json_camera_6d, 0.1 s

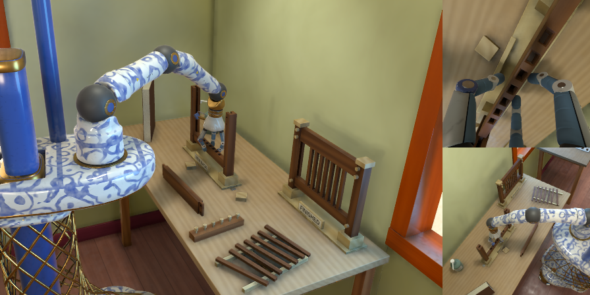R -39 0 1946, -10 89 45, 90 -12 43, 46, tips 0 -31 146, 27 15 146, -27 16 146. Base. Camera 1635, 4 -90 -44
{"arm": {"position": [-0.039, 0.000, 1.946], "rotation": [-0.433, -0.448, 0.782, 0.896, -0.120, 0.428], "gripper": 0.046, "thumb": [0.000, -0.031, 0.146], "index": [0.027, 0.015, 0.146], "middle": [-0.027, 0.016, 0.146]}, "base": [0.000, 0.000, 0.000]}

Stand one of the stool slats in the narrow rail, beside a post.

{"arm": {"position": [-0.039, -0.005, 1.944], "rotation": [-0.433, -0.448, 0.782, 0.896, -0.120, 0.428], "gripper": 0.045, "thumb": [0.000, -0.031, 0.146], "index": [0.027, 0.015, 0.147], "middle": [-0.026, 0.015, 0.147]}, "base": [0.000, 0.000, 0.000]}
